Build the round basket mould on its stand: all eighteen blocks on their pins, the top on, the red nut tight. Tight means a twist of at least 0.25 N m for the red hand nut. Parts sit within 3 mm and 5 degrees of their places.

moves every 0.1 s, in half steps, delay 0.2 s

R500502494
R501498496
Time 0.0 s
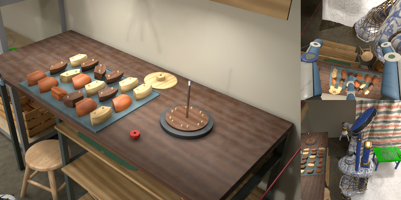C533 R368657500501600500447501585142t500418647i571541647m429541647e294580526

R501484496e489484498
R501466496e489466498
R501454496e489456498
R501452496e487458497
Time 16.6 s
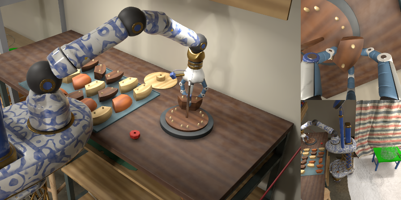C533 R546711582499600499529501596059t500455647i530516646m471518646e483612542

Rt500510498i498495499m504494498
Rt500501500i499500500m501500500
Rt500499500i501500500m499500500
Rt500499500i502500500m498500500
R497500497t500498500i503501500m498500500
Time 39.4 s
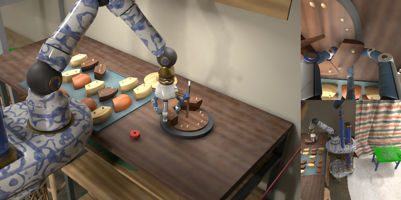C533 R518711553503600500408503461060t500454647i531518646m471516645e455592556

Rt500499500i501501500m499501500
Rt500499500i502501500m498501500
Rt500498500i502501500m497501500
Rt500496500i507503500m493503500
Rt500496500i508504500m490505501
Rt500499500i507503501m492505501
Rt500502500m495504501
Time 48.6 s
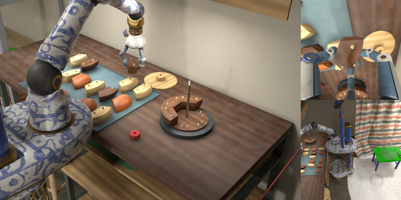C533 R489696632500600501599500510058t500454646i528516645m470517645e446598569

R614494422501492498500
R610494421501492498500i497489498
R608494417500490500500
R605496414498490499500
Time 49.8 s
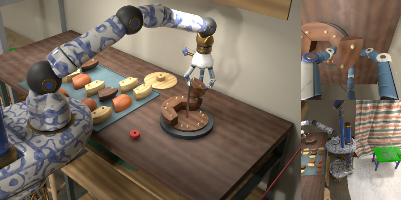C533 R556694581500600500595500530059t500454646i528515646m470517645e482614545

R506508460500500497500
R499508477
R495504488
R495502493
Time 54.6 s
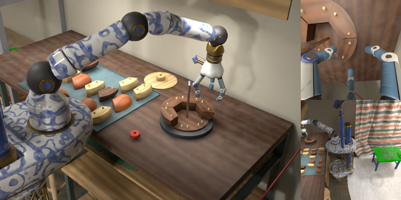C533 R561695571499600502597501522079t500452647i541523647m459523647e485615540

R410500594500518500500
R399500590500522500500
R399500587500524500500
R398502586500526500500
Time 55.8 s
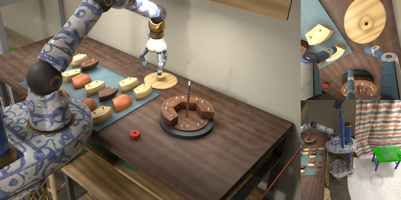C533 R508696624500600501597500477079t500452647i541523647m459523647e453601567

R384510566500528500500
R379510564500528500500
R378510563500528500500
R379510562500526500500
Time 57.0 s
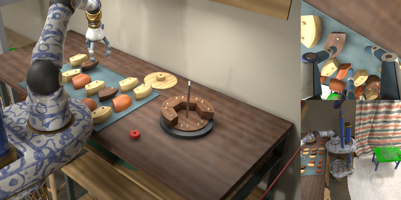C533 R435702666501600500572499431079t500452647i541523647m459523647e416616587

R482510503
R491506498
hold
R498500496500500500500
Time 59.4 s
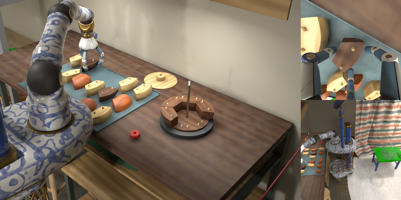C533 R426716670501600500571500430079t500452647i541523647m459523647e412627591

Rt500503500i497499500m503499500
Rt500508500i496498500m507496500
Rt500505500i496498500m505498500
Rt500499500i496497500m504498500
Ri496497500m501500500
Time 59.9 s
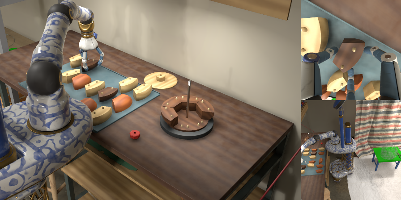C533 R426716670501600500571500430071t500457647i539522647m462521647e412627591

Ri496497500
Rt500505499i496498499m504497499
Rt500512498i489494497m512493497
Rt500517496i483490494m519489494
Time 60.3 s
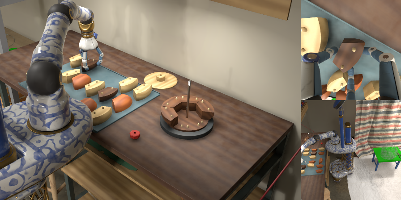C533 R427716670501600500571500430069t500454647i535520647m464521647e412627591

Rt500517496i483489494m518488494
Rt500520496i486488495m515487495
R500498494i489487496m510487496
R500496494t500519496i490487496m509487496
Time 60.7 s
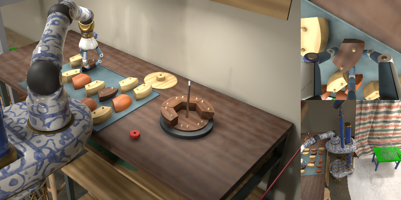C533 R426716670501600500571500430057t500457646i527519645m473520645e412627591

R498486496i491486496
R498470496
R498446493i491485496m508486496
R501428490
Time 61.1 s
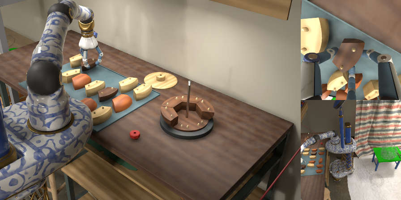C533 R427714670501600500571500430057t500457647i527519645m473519645e413626591

R509430478
R517448462i492485495m507486496
R533468436500504500500
R545484409500508500500i493485495
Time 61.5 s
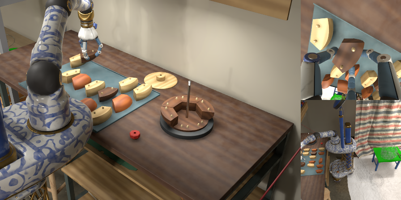C533 R428701667501600501571500430057t500456647i527518645m473519645e412618588

R557492390500512500500
R563494383500516500500i494485496m506486497
R567494378497522500500
R567494378497526500500
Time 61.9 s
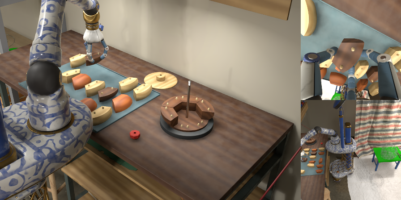C533 R438698649501600502566501425057t500456647i527518645m473518645e414600578

R569494379498528499500t500521495i495484496m505486497
R570494381498528499500
R573494381498528499500
R573496386497528500500
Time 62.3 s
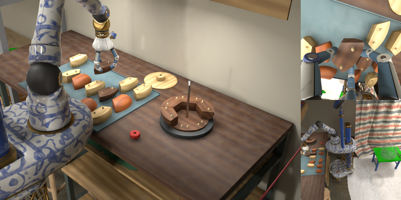C533 R450697627501600502554501416057t500455647i527517645m473518645e418586566

R576494386497528500500i495486497m504486497
R579494386498528499500
R581494390498528499500
R582494391498528499500
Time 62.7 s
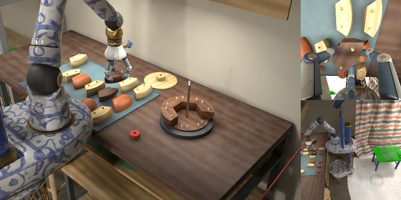C533 R467696600500600501534501406057t500455647i528517645m473517646e424579555

R585494394498528499500
R587496395498528499500
R590496398500528500500
R590496401500528500500
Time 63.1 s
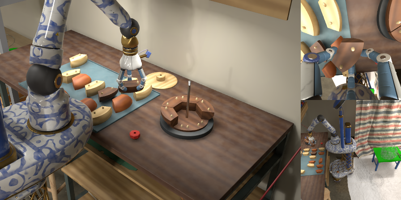C533 R485695578501600501514501401057t500455647i528517646m473517646e431575547

R592498402498528499500
R593500403498526499500
R596500406498524499500
R596500406500520500500
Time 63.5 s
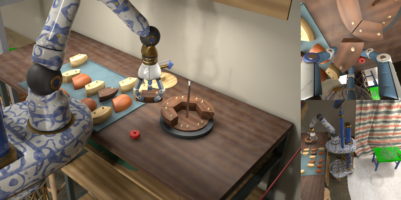C533 R504695558501600501494501400057t500455647i528517646m473517646e441577543

R591500420500514500500
R585502439500510497500
R569506464500506497500
R553510482
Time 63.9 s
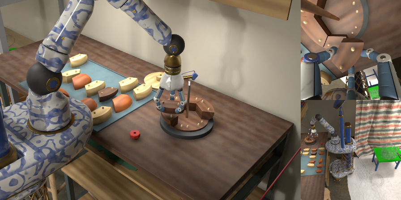C533 R523694540500600501481501402057t500455647i528517646m473517646e454582541

R534510492
R518508497
hold
R501502498i495486496m503486497
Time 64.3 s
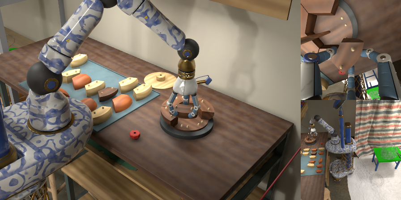C533 R534696537501600500479500402057t500455647i528517646m473517646e463588541

hold
hold
hold
hold
hold
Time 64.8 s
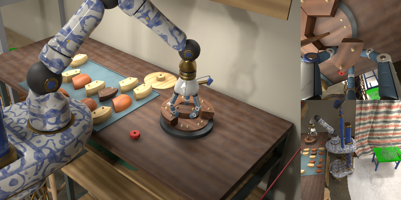C533 R535697537501600500480501402057t500455647i527517645m472517646e464589541

hold
R496500499
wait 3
R500512497502502501500
R501526498503502500500
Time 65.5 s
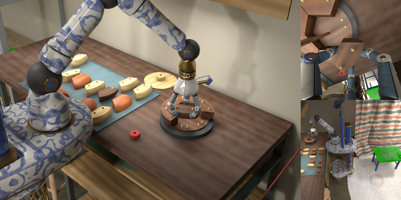C533 R534697537501600500480501402057t500455647i527517645m472517646e464589541

R501542498503500500500
R500550500
R499546502
R499534504
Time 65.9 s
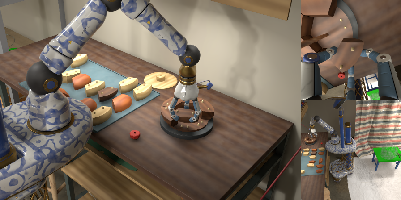C533 R535703537501600502479502402057t500455647i527517645m472517646e467591541

R499522502
R498516499
R498512499
R497510497
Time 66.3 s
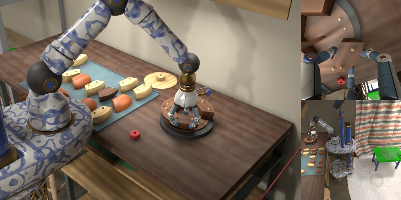C533 R535709538501600502479502402057t500455647i527517645m472517646e470595542

hold
hold
hold
Rt500511498i497494499m502495499
Rt500499500i499500500m501500500
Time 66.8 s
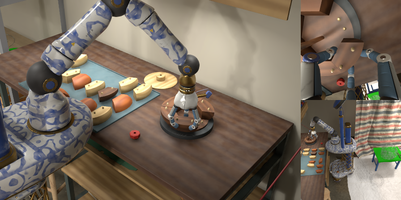C533 R535711538501600502479502402057t500454647i527517645m472517646e471596542

Ri501500500m499500500
Rt500499500i502500500m498500500
Rt500499500i503501500m497501500
Rt500498500i503501500m497501500
R498500499t500494500i511505500m489505500
Rt500495500i511505501m489505501
Rt500499500
Rt500503500
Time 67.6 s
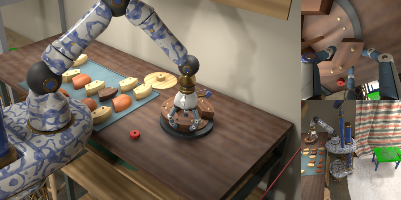C533 R535711538501600502479502402068t500450647i532520646m468520646e471596542

Rt500504500
Rt500504500
R498492499
R498480499
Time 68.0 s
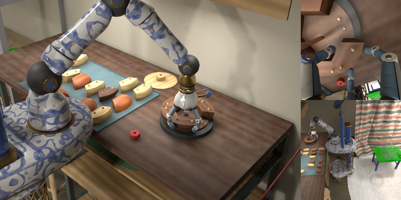C533 R535711538501600502479502402080t500449647i540524647m459524647e471596542

R497460497
R494438498
R486432498
R470444500500498500500
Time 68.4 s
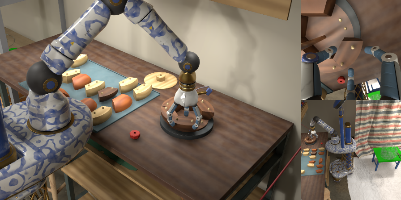C533 R535707538501600502479502402078t500452647i540524647m459524647e469594542

R445466508500494500500
R418484524500486500500
R399494542499476502500
R393498561499464502500
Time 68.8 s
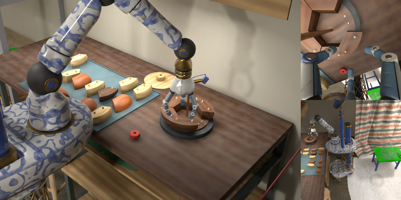C533 R529695539502600502481502402079t500452647i540524647m459524647e460585540

R393500573499458502500
R392502581497454500500
R392504583497454500500
R395508583499454502500
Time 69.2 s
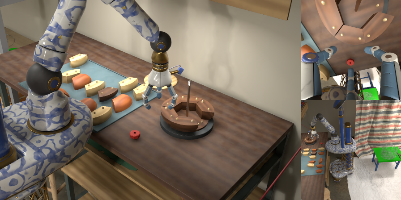C533 R508695551501600502504502400079t500452647i540524647m459524647e446577540

R398514586500454503500
R401518589502454501500
R405520590500454500500
R405522593500454500500e487520548
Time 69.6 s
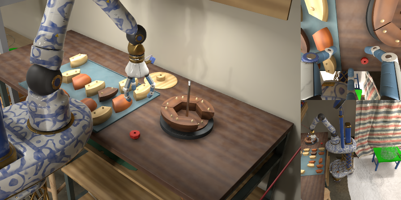C533 R487696569501600500536500407079t500452647i540524647m459524647e434574542

R411520589499460502500
R422520580502470501500
R436518566502482501500
R452520548502490501500
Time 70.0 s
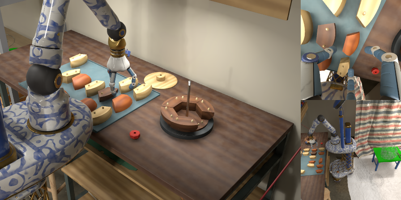C533 R468700588501600500564499423079t500452647i540524647m459524647e428575548

R469518532
R483514517
R492508506
hold
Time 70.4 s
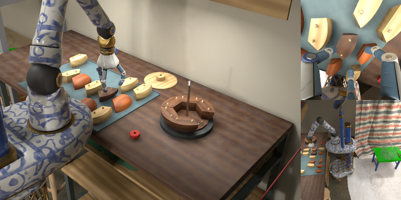C533 R457704599501600500571499430079t500452647i540524647m459524647e425579555

R498502499
hold
hold
hold
R497514497
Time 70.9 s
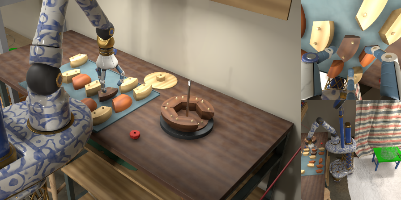C533 R457706601501600500571500429079t500452647i540524647m459524647e425580556

R497528497
R498540499
R498544499
R498538499
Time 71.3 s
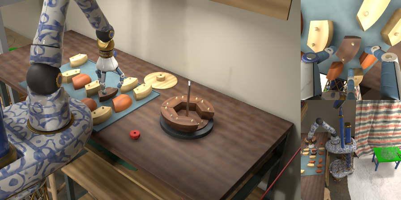C533 R456709601501600500571500429079t500452647i540524647m459524647e426581558

R497530497
R497516497
hold
hold
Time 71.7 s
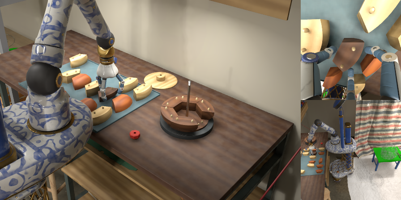C533 R456716601501600500571500429078t500452647i540524647m459524647e428585563

Rt500503500i498498500m502498500
Rt500509500i496497500m504497500
Rt500505500
Rt500499500i495498500m505498500
Rt500497500i499500500m505498500
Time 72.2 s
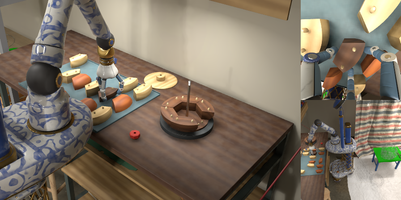C533 R456717601501600500571500429071t500457647i538522647m461522647e428585563

Rm505498500
Rt500506499i495497499m504497499
Rt500512498i487492497m511493497
Rt500518496i481489494m517490494
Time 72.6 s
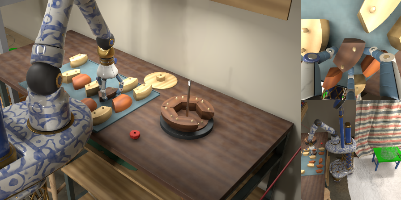C533 R456717601501600500571500429068t500455647i536521647m466520647e428585563

Rt500518496i483489495m518489494
Rt500520495i485487495m515488495
Ri490487496m510487496
R500496497m509486496
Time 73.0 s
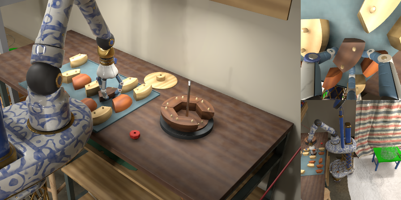C533 R456717601501600500571500429057t500457647i527520645m474520645e428585563

R500486497t500519496i492487496m507486496
R498472499i493486496
R497448497t500518496i494486497m506486497
R502428494
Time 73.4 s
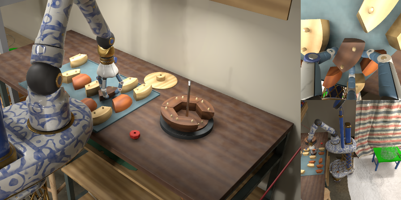C533 R457715601501600500571500429056t500457647i527520645m474519645e428585562

R512430484
R525446471
R549466450500498500500i495487497m505486497
R571478429i496487497m504486497
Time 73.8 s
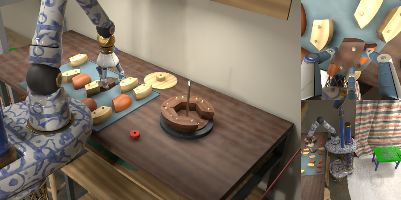C533 R458702599501600501571500429057t500456647i527519645m474518645e425578554

R585486415
R593488409i497487497
R595488407498498499500t500520495i497486497
R596488406
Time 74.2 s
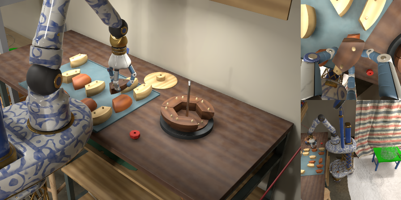C533 R471697586500600501571500430057t500456647i527519645m473518646e430574545

R598490407498498499500m504485496
R596494409500498500500t500521495i496486497m504484496
R598498410t500522495i496485497
R598500410m504485496
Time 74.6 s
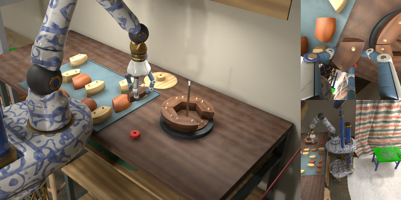C533 R494695565501600500572500431057t500455647i528518645m473517645e438574539

R598500413498498499500
R601500416
R605500420500498497500
R609500431501498498500
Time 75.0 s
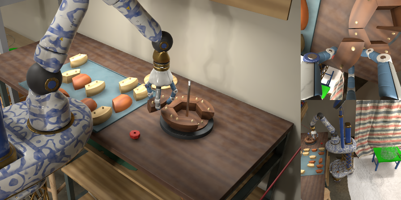C533 R514695547500600500573500432057t500455647i528517646m473517645e450577535

R618500454501498498500
R621502481
R610502511500498497500
R590502534
